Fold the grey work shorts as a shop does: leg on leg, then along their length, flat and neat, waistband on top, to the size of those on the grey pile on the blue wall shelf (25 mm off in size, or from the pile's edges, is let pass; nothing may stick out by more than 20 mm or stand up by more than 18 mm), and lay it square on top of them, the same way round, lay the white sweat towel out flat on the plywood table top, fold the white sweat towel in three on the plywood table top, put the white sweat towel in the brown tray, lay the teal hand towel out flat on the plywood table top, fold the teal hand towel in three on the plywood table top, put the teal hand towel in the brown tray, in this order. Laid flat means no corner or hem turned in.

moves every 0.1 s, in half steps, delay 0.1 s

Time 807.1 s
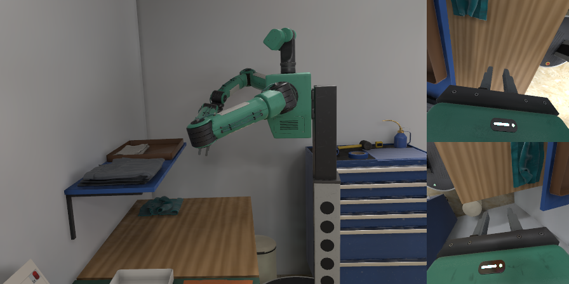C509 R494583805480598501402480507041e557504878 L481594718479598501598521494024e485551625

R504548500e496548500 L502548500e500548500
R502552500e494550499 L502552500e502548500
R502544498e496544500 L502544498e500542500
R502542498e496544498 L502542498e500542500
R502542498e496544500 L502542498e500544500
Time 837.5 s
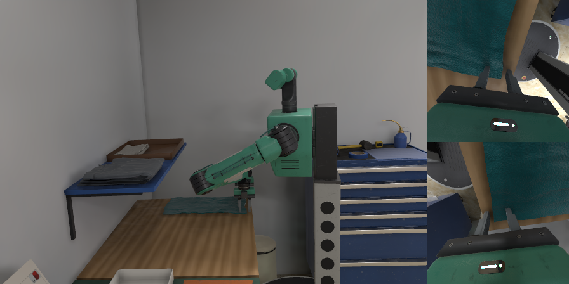C509 R537682806499600500400499507036e598622876 L533681750499600500600501493038e481614674

R502506498500500498497 L502508498500500498497
hold
R504506499498500498497 L504508499500500498497
hold
R506506499500500496497 L506506497500500496497
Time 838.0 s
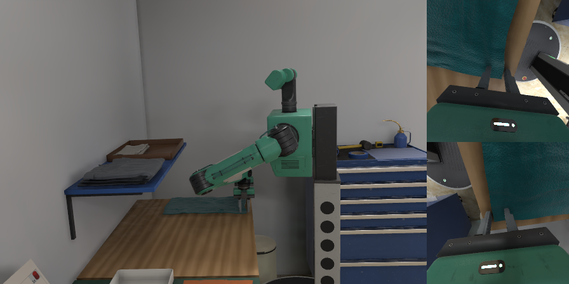C509 R537682806499600500400499507030e598622876 L532681751498600500600502493031e481614674

hold
R506506499500500498497 L504508497499500496497
hold
R506506499500500496497 L504508499500500498497
R504506499500500496500 L504508499500500498500
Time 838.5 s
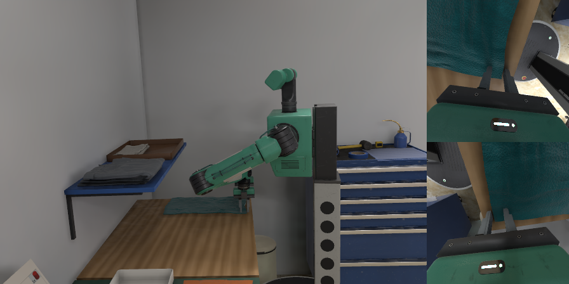C509 R537682806498600500400498507025e598622876 L532681751499600500600501493026e481614674

R504506499500500496497 L504508497500500498497
hold
R504506499498500498497 L504508497498500498497
hold
R504506499500500498497 L504508499500500496497
